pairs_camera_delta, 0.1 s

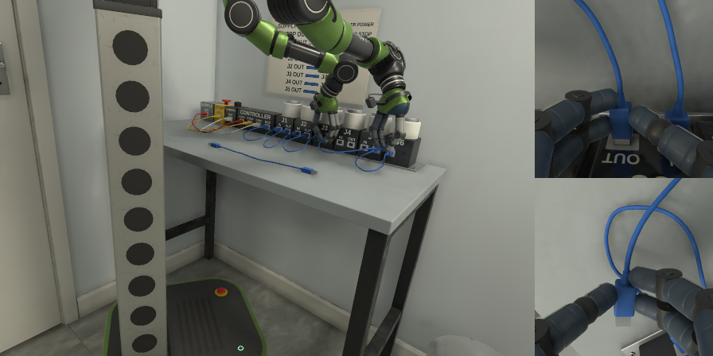R 325 -90 868, -10 94 32, -40 -33 85, 9, tips 0 -13 144, 12 13 146, -12 13 147. L 194 -137 1073, 1 96 30, -71 -20 68, 8, tips 0 12 144, 12 -13 146, -12 -14 147. Base. Camera 1062, 8 -94 -32

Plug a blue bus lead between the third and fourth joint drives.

R: position x=+0 y=+0 z=+0 rotation rx=+0.0 ry=+0.0 rz=+0.0 grip=-9 thumb thumb_x=+0 thumb_y=+10 thumb_z=-4 index index_x=+0 index_y=-7 index_z=-3 middle middle_x=+0 middle_y=-10 middle_z=-4 | L: position x=+5 y=-2 z=+5 rotation rx=+0.1 ry=+0.0 rz=-0.1 grip=-8 thumb thumb_x=+0 thumb_y=-14 thumb_z=-6 index index_x=+0 index_y=+11 index_z=-4 middle middle_x=+0 middle_y=+13 middle_z=-5 | base forward=+0 left=+0 turn_left=+0.0
